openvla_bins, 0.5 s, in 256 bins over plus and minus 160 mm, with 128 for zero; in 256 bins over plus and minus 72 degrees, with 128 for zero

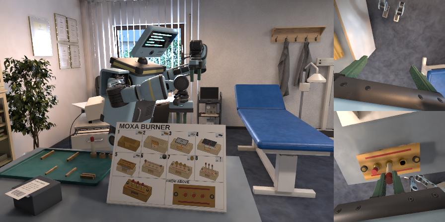R 70 74 1164, 2 98 21, -100 0 9, 17. L 185 -205 1572, 1 98 21, 47 -19 86, 110. Base. Camera 512, -1 -98 -21

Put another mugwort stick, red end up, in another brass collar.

128 150 133 128 128 128 25 128 128 128 128 128 128 255 128 128 128
